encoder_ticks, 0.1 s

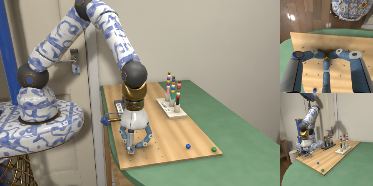R joints 2 38 -50 108 37 51 -135, 395 -286 9, -1 -1 -100, 43 90 -1, 13, tips 0 -14 133, 13 8 132, -13 8 133. Torso joints 489. Base. Camera 275 -876 446, 21 90 -37, 97 -22 1
2068,2485,1474,3280,2469,2633,514,13,0,-14,133,13,8,132,-13,8,133,489,0,0,2048

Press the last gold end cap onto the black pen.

2068,2485,1474,3281,2470,2632,514,6,0,-10,133,9,6,132,-9,5,133,489,0,0,2048
